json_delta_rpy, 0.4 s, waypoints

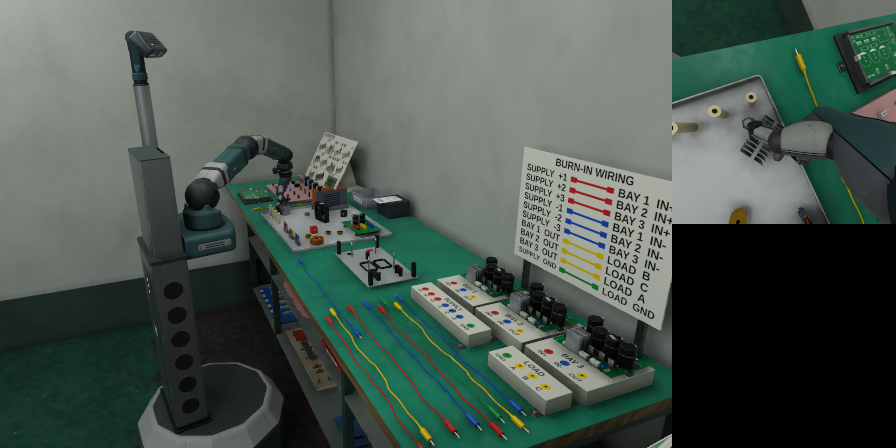R 552 407 839, 16 -58 -80, -22 76 -60, 0, tips 79 43 104, 20 42 116, 6 36 74. Base. Camera -325 -1685 1527, 45 83 -33, 88 -48 -3

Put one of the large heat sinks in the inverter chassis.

{"arm": {"position": {"x": -1.5, "y": -1.0, "z": -8.7}, "rotation": {"roll": -0.1, "pitch": -0.2, "yaw": 0.0}, "index": {"index_x": 0.4, "index_y": 0.1, "index_z": 0.0}, "middle": {"middle_x": 0.0, "middle_y": -0.1, "middle_z": 0.0}}}
